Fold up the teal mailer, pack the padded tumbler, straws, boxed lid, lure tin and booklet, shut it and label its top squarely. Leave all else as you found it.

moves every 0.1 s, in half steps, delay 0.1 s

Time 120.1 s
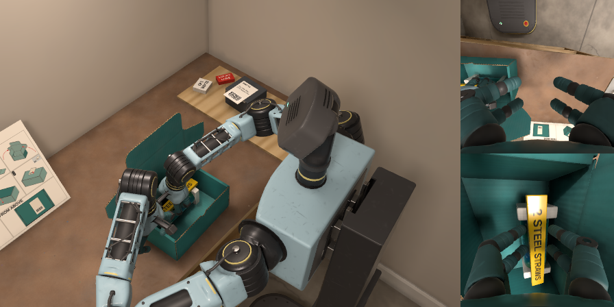C548 R456806474479597515422474557034t519475631i519525631m481525631r481475631e527751514 L452764416500600500443500418041t519529613i519471613m481472613r481528612e448731343

Rm500501500r500499500
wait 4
R502498499
hold
hold
R504480499
R506460498
R513434494499500496500
R520416490496500493500
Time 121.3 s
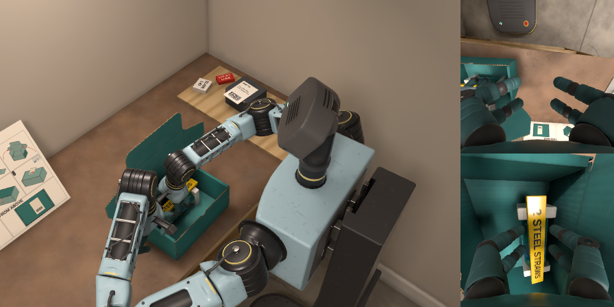C548 R457804473479597515422474557036t519474631i519526631m481527631r481473631e527751514 L452764416500600500443500418041t519529613i519471613m481472613r481528612e448731343

R528404483493500490500
R531402480492500488500
R526424483493500490500
hold
hold
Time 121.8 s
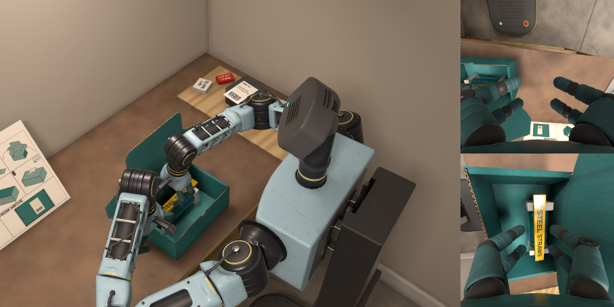C548 R461787470484598511421481558036t519474631i519526631m481527631r481473631e526746515 L452764416500600500443500418041t519529613i519471613m481472613r481528612e448731343

hold
hold
hold
B499498502
B497494509
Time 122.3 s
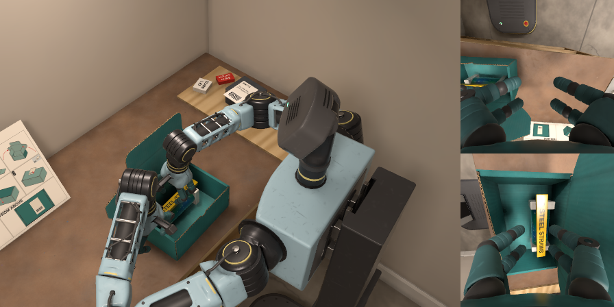C548 R462785470486599510421483558036t519474631i519526631m481527631r481473631e525745515 L452764416500600500443500418041t519529613i519471613m481472613r481528612e448731343

B494487521
B490479533
B487472543
B485466553
B483461562
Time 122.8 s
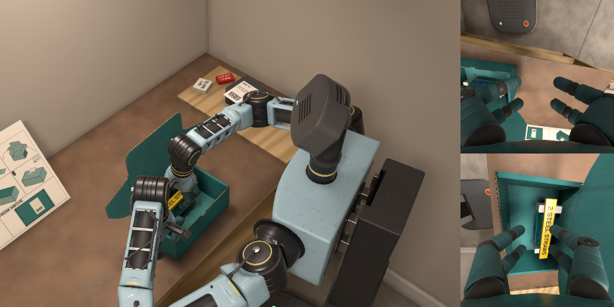C548 R465785465485599509415483550036t519474631i519526631m481527631r481473631e524745516 L461764410500600500452500412041t519529613i519471613m481472613r481528612e462731338

B481456570
B479452575
B478449580
B477447583
B478446584
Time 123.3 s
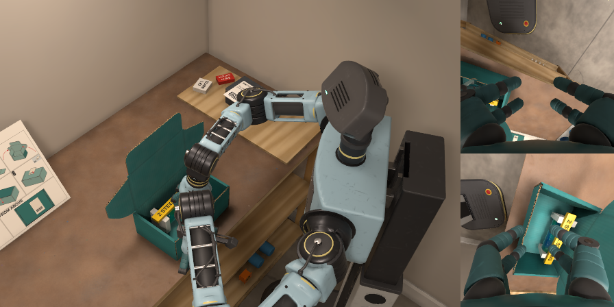C548 R476785455483599504405483526036t519474631i519526631m481527631r481473631e520745520 L487764401500600500477500403041t519529613i519471613m481472613r481528612e504731332

B478446583
B478448581
B479451578
B480454573
B482458566
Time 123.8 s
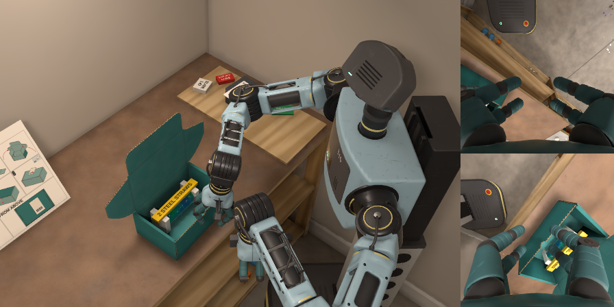C548 R491785448483598499402483498036t519474631i519526631m481527631r481473631e514745522 L516764399500600500505500400041t519529613i519471613m481472613r481528612e553731337

B484463557
B486470548
B489476538
B492483527
B495491515
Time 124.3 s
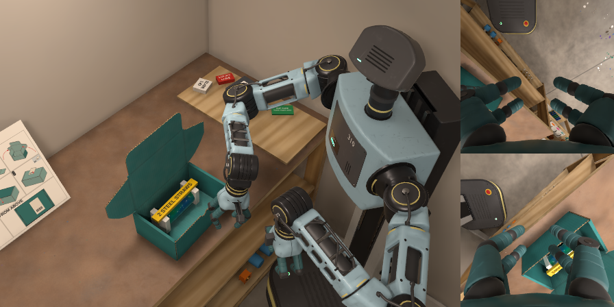C548 R501785445483598496404483480036t519474631i519526631m481527631r481473631e510745522 L535764402500600500523500403041t519529613i519471613m481472613r481528612e584731349

hold
hold
hold
hold
hold
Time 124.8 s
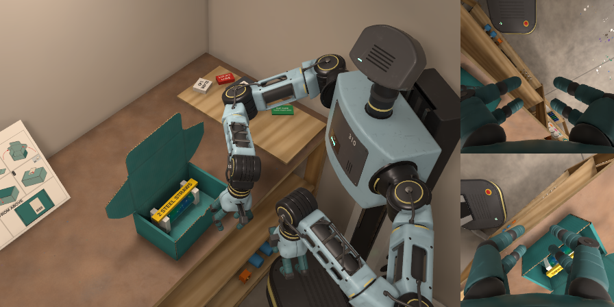C548 R502785445483599496404483479036t519474631i519526631m481527631r481473631e510745522 L536764402500600500525500403041t519529613i519471613m481472613r481528612e588731351

R505498549500494500500
R506498592502488499500t500497500i500503500m500503500r500497500
R508498632504482499500
R509496648506480498500r500498500
R509496654506478498500m500501500
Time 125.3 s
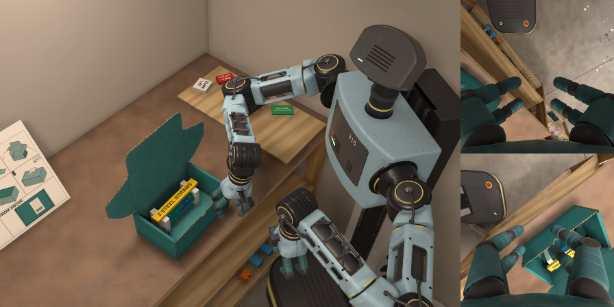C548 R502785457483599495405483473041t519471631i519528631m481529631r481471631e509746532 L536764402500600500525500403041t519529613i519471613m481472613r481528612e588731351

R509496654508478498500t500497500i500503500m500503500r500497500
R511498652508478498500i500503500e542480646
R511498652508480498500e555470648
R511498652508480498500
R511498654508480498500t500497500i500504500m500504500r500496500
